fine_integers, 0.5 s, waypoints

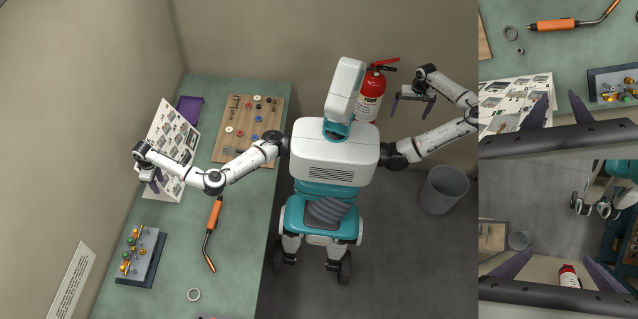R 383 -336 218, 0 0 -100, 0 100 0, 128. L -129 716 189, 0 0 -100, -100 -1 0, 51. Base. Camera -903 107 1600, 55 17 -82, 18 -98 -7
38316,-33563,21794,-6,-31387,-2,12800,-12933,71591,18904,22281,-22134,19,5089,0,0,0

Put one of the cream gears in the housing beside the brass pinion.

38179,-33563,21869,-4,-31418,0,12800,-13071,71588,18880,22298,-22148,55,5089,1233,0,0
